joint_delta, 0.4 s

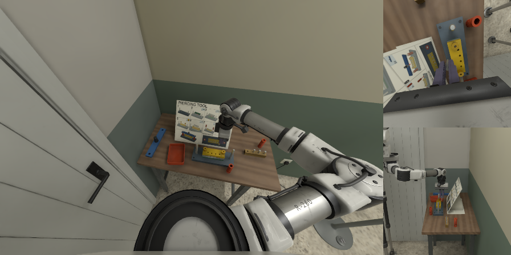R joints 78 93 -96 117 -91 83 141, 651 -155 145, 1 -1 -100, -98 22 -1, 9. Torso joints 605. Base. Head 0 49. Camera 248 0 708, 66 0 -75, 0 -100 0

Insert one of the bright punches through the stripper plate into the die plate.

R470490480577475487592492 T499
